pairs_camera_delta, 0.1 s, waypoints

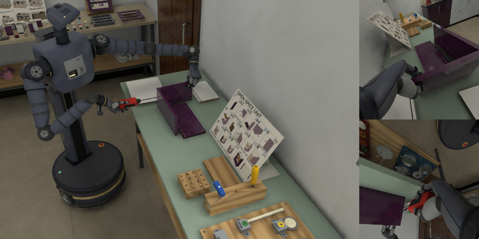R -311 -85 1935, 94 -20 28, -12 58 81, 27, tips 11 26 123, 22 61 123, 4 76 126, -12 75 121, -29 66 109. L 53 -209 2044, -34 81 48, -39 -58 72, 9, tips 15 -34 124, 24 -58 125, 6 -58 125, -10 -43 56, -22 -42 51. Base. Camera 2086, 1 -78 -63

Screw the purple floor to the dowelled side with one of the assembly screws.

R: position x=+4 y=+0 z=-3 rotation rx=+0.8 ry=-1.5 rz=-1.2 grip=-16 thumb thumb_x=+15 thumb_y=+45 thumb_z=-23 index index_x=-3 index_y=-16 index_z=-7 middle middle_x=+1 middle_y=-27 middle_z=-10 ring ring_x=+1 ring_y=-12 ring_z=-3 little little_x=+0 little_y=+0 little_z=+0 | L: position x=-2 y=+3 z=+0 rotation rx=+0.1 ry=+0.4 rz=+0.1 grip=-9 thumb thumb_x=+8 thumb_y=-47 thumb_z=-30 index index_x=-5 index_y=+26 index_z=-14 middle middle_x=-1 middle_y=+23 middle_z=-14 ring ring_x=+0 ring_y=+0 ring_z=+0 little little_x=+0 little_y=+0 little_z=+0 | base forward=-1 left=+0 turn_left=+0.0
